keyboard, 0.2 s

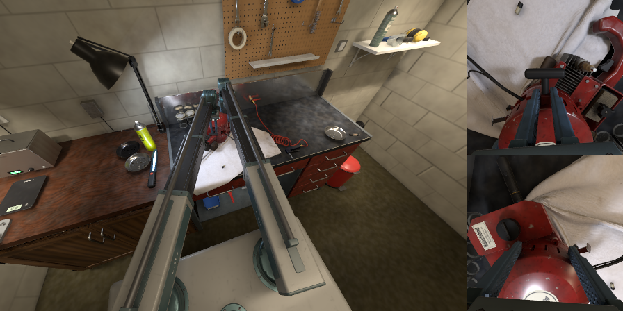R -56 696 921, 1 100 2, 56 2 -83, 80. L -126 696 779, 0 100 -2, -100 0 -6, 17. Camera 853, 0 77 63, 100 0 0

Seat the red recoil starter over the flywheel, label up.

R> x1 L> a3 s1 e7 x17
